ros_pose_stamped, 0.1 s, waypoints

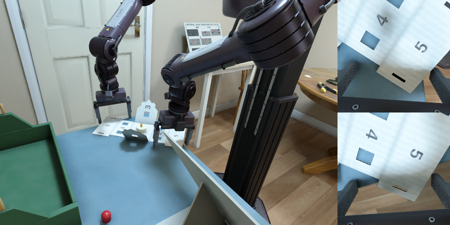R 483 -232 9, -9 1 -100, 99 -13 -9, 110. L 335 0 10, 9 -1 -100, -99 13 -9, 110. Base. Camera 628 521 462, -40 -78 -48, -90 43 7
right_pose: {position: {x: 0.4829, y: -0.2316, z: 0.0091}, orientation: {x: -0.750, y: -0.659, z: 0.030, w: 0.036}}
right_gripper: {position: 0.1100}
left_pose: {position: {x: 0.3351, y: 0.0003, z: 0.0099}, orientation: {x: -0.659, y: 0.751, z: -0.034, w: 0.030}}
left_gripper: {position: 0.1097}
base: {forward: 0.0000, left: 0.0000, turn_left: 0.000}

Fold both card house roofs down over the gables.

right_pose: {position: {x: 0.4822, y: -0.2296, z: 0.0100}, orientation: {x: -0.753, y: -0.656, z: 0.029, w: 0.035}}
left_pose: {position: {x: 0.3368, y: -0.0010, z: 0.0122}, orientation: {x: -0.657, y: 0.753, z: -0.035, w: 0.030}}
base: {forward: 0.0003, left: 0.0000, turn_left: 0.001}
